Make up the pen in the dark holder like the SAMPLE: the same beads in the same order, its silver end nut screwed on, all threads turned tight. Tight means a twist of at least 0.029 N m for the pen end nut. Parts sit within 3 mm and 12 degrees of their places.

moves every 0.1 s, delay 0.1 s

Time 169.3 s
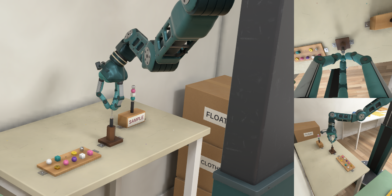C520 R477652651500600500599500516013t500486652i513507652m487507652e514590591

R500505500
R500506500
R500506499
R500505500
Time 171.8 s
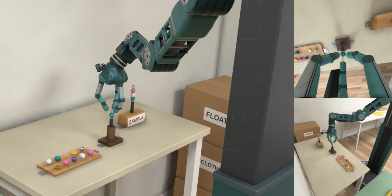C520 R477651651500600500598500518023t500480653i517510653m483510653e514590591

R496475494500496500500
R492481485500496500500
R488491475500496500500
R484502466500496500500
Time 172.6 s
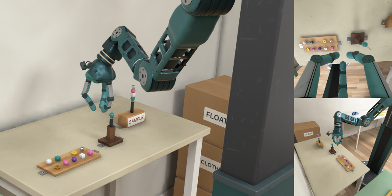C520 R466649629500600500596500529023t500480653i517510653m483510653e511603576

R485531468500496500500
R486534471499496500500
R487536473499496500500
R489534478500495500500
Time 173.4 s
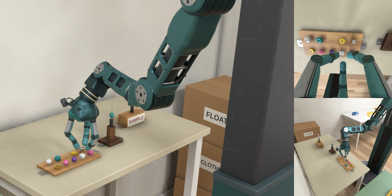C520 R457673611501600500592500539023t500480653i517510653m483510653e510609564

hold
hold
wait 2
R500503500
R500506500
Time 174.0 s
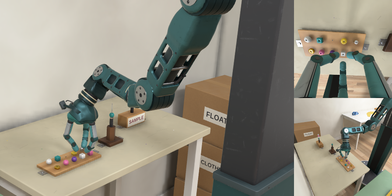C520 R456675611501600500592500539023t500480653i517510653m483510653e510609564

R500509501
R500510501
R500510500
R500509500
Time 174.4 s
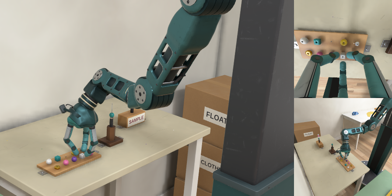C520 R456679611501600500592500539023t500480653i517510653m483510653e509608565

R500507500
R500504500
R500502500
hold
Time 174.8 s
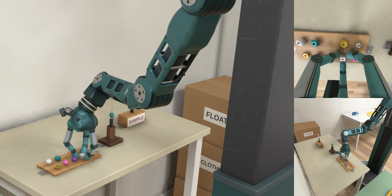C520 R456681611501600500592500539023t500480653i517510653m483510653e509608565

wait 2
Rt500506500i495497500m505497500
hold
Rt500506500i495497500m505497500
Rm505497500
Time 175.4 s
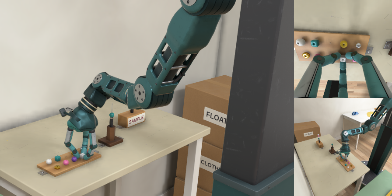C520 R456681611500600500592500539015t500485653i514508654m486508653e509608565

Rt500503498i495497497m504497497
Rt500506497i491495495m508495495
Rt500510495i487492492m512493492
Ri488493493
R500499500m510494494
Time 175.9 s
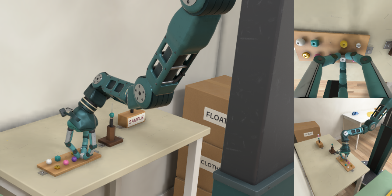C520 R456681611501600500592500539013t500486653i513508653m488507652e509608565

R500497500
R501493500m510494495
R501489500
R501482502
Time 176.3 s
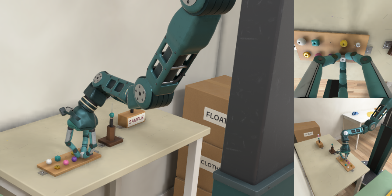C520 R457679611500600500592500539012t500486653i513508653m488507652e509609564

R502473506
R505464511
R508458517
R512457524
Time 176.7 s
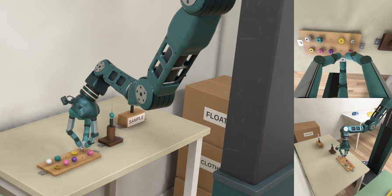C520 R458666614500600500592500539012t500486653i513508652m488507652e510608566

R514460530
R516464534
R518469537
R520474540
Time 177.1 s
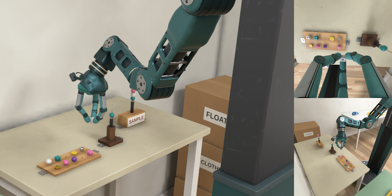C520 R464650627500600500592500539012t500486653i513508652m488507652e510601577

R521478542
R520484540
R518490537
R514495529i489492494m509494495
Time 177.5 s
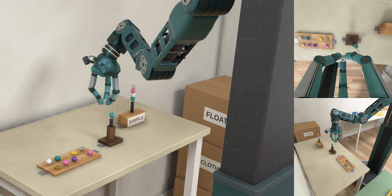C520 R473642643500600499592500539012t500486653i513508652m488507652e512590590

R509498520i489492494
R505500511i489492494
R502500505i489492494
Ri489492494
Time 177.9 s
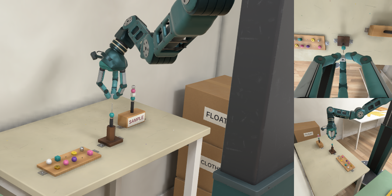C520 R477641651500600499592500539012t500486653i513508653m488507652e513584595

Ri489492494
Ri489492494
R500501499i489492494
R500503499i489492494
R499504500i489492494
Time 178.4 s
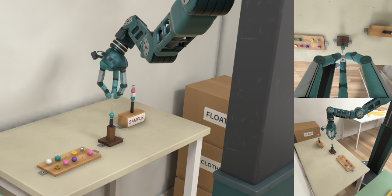C520 R477641651501600500592500539012t500486653i513508653m488507652e513585595

R499504500i489492493
R499503500i489492493
R500504500i489492494
R500505500i490492494
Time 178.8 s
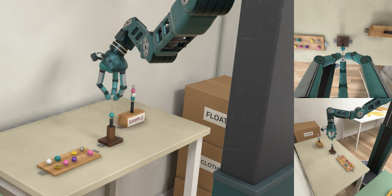C520 R477643651501600500592500539012t500486653i513507652m488507652e513584595

R500505500i490492494
R500505500i490491494
R500505500i490491494
R500506500i490491494
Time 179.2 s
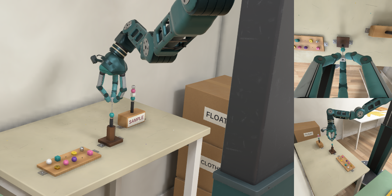C520 R477645651501600500592500539012t500486653i513508652m488507652e513584595

R500506500t500510495i490491494
R500505500i490491494
R500505500i490491494m509494495
R500505500i490491494
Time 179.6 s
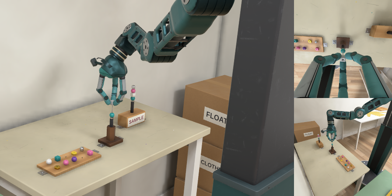C520 R477648651501600500592500539012t500486652i513508653m488507652e513584595

R500506500i490491494
R500506500i490491494
R499506500i490491494
R500506500i490491494
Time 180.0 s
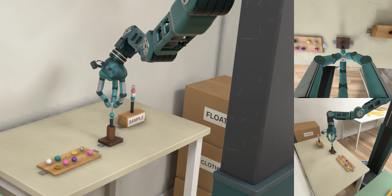C520 R477650651501600500592500539012t500486652i513508653m488507652e513583596

R500505500i490491494
R500505500i490491494
R500506500i490491493
R500506500i490491493
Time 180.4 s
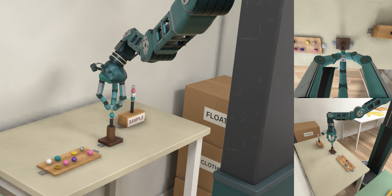C520 R477653651501600500592500539012t500486652i513508653m488507652e513583596

R500506500i490491493
R500504500i490491494
Ri490491494m509495495
Ri490491494
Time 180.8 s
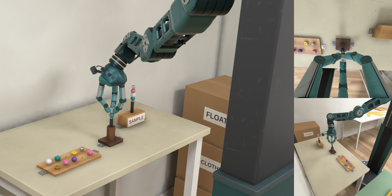C520 R477655651501600500592500539012t500486652i513508652m488507652e512582597

Ri490491494
Ri490491494
R500500500500499500500t500505498i495495497m504497498
Rt500499500i499500500m501500500
Ri501500500m499500500
Rt500498500i501501500m499501500
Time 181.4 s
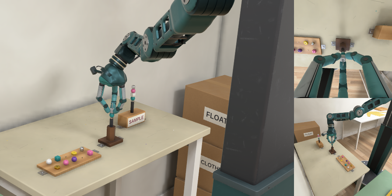C520 R477655651501600500592500540014t500485653i514508653m487507653e512581597

R500498500i502501499m498501499
R500496500t500498500i502501500m498501500
R500494500t500498500i502501500m498501500
R500490500t500497500m498501500
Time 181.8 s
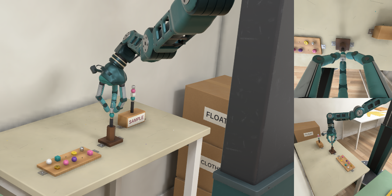C520 R477654651501600500592500540019t500483653i516509652m485508652e512582597

R500485499m498501500
R500480499500501500500
R497479494
R492483486
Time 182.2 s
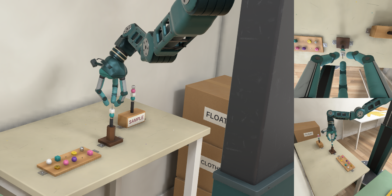C520 R477646650500600500592500539023t500480653i517510653m483510652e513585594

R485490474
R478497462500501500500
R474504455
R474510453
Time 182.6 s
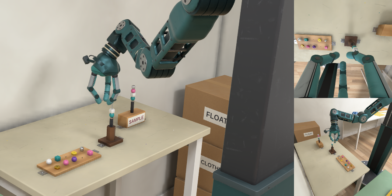C520 R468644636500600500592500538023t500480653i517510653m483510652e510597583

R475516455
R475521456
R476525458499501500500
R477528460
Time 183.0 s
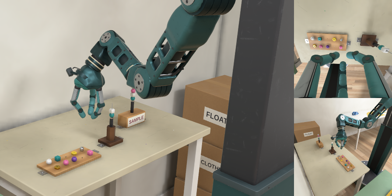C520 R459651620501600500592499538023t500480653i517510653m483510652e508604573

R479531462500501501500
R480535464
R482535469
R485532475
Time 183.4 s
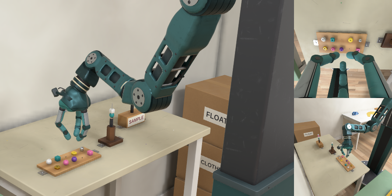C520 R449666603500600500593500537023t500480653i517510653m483510652e507610560

R490525482500501500500
R494517488
R497510493
R499504497
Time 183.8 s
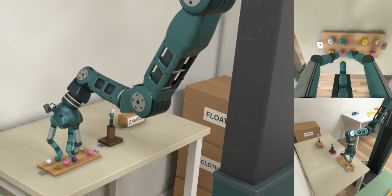C520 R445674598501600500593499536023t500480653i517510653m483510652e507611557

hold
hold
hold
R500503500
R500507500
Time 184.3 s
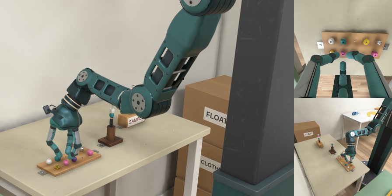C520 R445675597500600500593500536023t500480653i517510653m483510652e507611556

R500510500
R499510500
R500510500
R500509500
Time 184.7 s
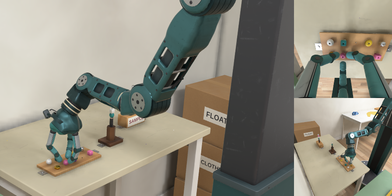C520 R445679597500600500593500536023t500480653i517510653m483510652e507611557

R500507500
R500504500
R500502500
hold
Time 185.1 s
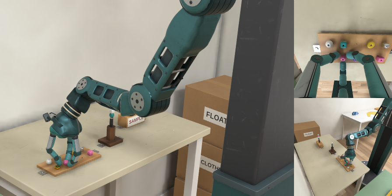C520 R445681597500600500593500536023t500480653i517510653m483510652e506611557

hold
Rt500503500i497499500m502499500
Rt500505500i495497500m504498500
Rt500505500
Rt500505500i495497500m504498500
Rt500502499i498499499m501499499
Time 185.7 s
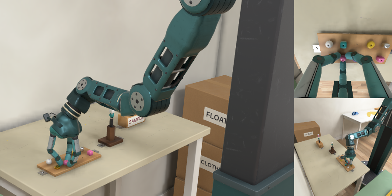C520 R445681598500600500593500536016t500484653i514508653m486508653e506611557

Rt500504498i494497497m506497497
Rt500507496i490494494m510494494
Rt500509495i488493493m511493494
Ri489494494
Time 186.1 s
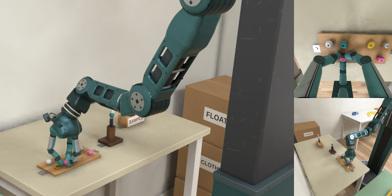C520 R445681597500600500593500536013t500486652i512507652m487508652e506611557

R500498500t500508496
R500495500
R500491501
R501486502
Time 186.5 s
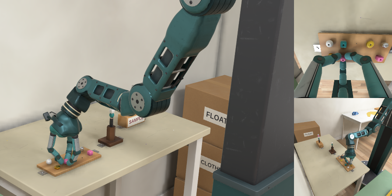C520 R445679598500600500593500536013t500486652i512507652m487508652e507611557

R503477505500502500500
R506470510500504500500
R510463518500505500500
R514459526500506500500
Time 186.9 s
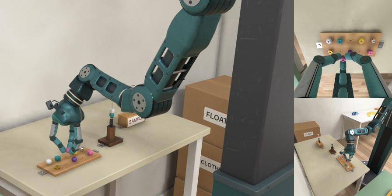C520 R447669600500600500594500533013t500486652i512507652m487508652e508611557

R518459533500507500500
R521464536500508499500
R523469540500508499500
R524474542500508500500
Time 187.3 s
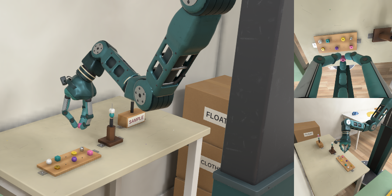C520 R455653614500600500597500523013t500486652i512507652m487508652e509609563

R525478544499507500500
R526481545500507499500
R526485546500507499500
R526489546500508500500
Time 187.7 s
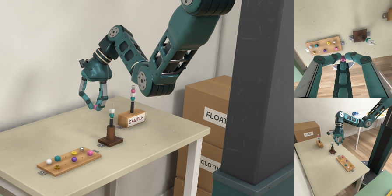C520 R468644635500600500599500511013t500486652i512507652m487508652e511601578

R523493541500508500500
R519496533501507500500
R513498523501506500500
R509499515501504500500
